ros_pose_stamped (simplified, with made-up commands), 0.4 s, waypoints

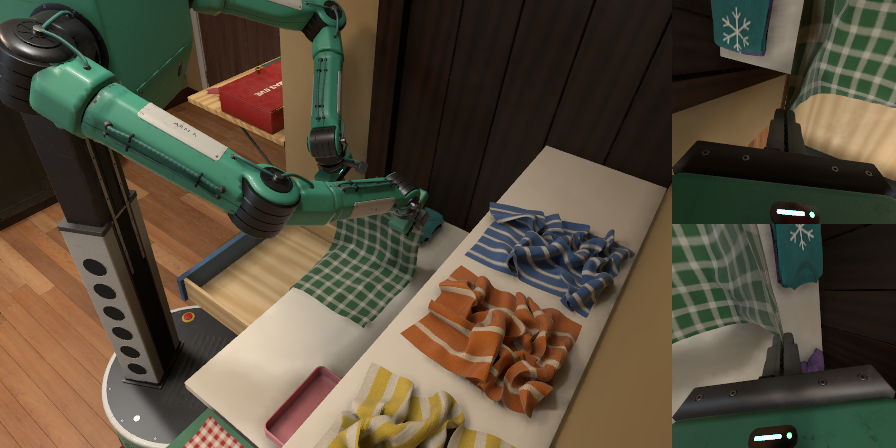R 707 96 987, 27 51 -82, 39 72 57, 2. L 491 216 972, 17 33 -93, -44 -82 -37, 2. Base. Camera 649 -884 1812, -12 75 -66, 98 18 3
right_pose: {position: {x: 0.7066, y: 0.0962, z: 0.9866}, orientation: {x: 0.233, y: 0.925, z: 0.291, w: 0.072}}
right_gripper: {position: 0.0019}
left_pose: {position: {x: 0.4909, y: 0.2156, z: 0.9719}, orientation: {x: -0.952, y: 0.239, z: -0.044, w: 0.184}}
left_gripper: {position: 0.0019}
base: {forward: 0.0000, left: 0.0000, turn_left: 0.000}

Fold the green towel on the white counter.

right_pose: {position: {x: 0.6911, y: 0.0667, z: 0.9743}, orientation: {x: 0.232, y: 0.920, z: 0.307, w: 0.076}}
right_gripper: {position: 0.0004}
left_pose: {position: {x: 0.4752, y: 0.1871, z: 0.9607}, orientation: {x: -0.946, y: 0.237, z: -0.048, w: 0.215}}
left_gripper: {position: 0.0002}
